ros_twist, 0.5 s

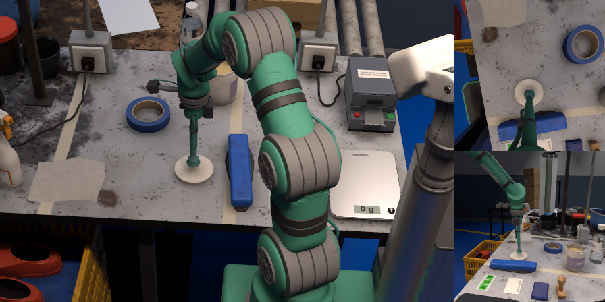R 271 -458 833, 1 -4 -100, 6 -100 4, 40. Camera 186 786 2133, 0 -70 -71, -100 -4 3

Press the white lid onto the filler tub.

twist: {linear: {x: -0.002, y: 0.001, z: -0.020}, angular: {x: 0.00, y: 0.00, z: 0.00}}
gripper: {position: 0.040}
